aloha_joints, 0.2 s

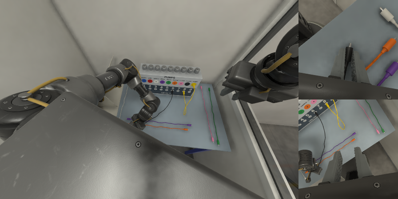R joints 141 16 -99 137 -68 20 33, 388 -109 1352, 34 0 -94, 0 -100 0, 25. L joints 66 14 -129 101 -71 -2 147, 230 236 866, -48 31 -82, 55 84 0, 13. Torso joints 929. Base. Head 28 58. Camera 110 32 1609, 46 25 -85, 47 -88 0
[1.149, 0.242, -2.244, 1.763, -1.235, -0.037, 2.567, 0.12, 2.460, 0.282, -1.730, 2.398, -1.178, 0.343, 0.575, 0.22, 0.929, 0.000, 0.000, 0.000, 0.489, 1.018]

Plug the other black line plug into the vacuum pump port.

[1.145, 0.238, -2.246, 1.754, -1.235, -0.036, 2.563, 0.06, 2.460, 0.282, -1.730, 2.395, -1.179, 0.344, 0.572, 0.22, 0.928, 0.000, 0.000, 0.000, 0.489, 1.015]
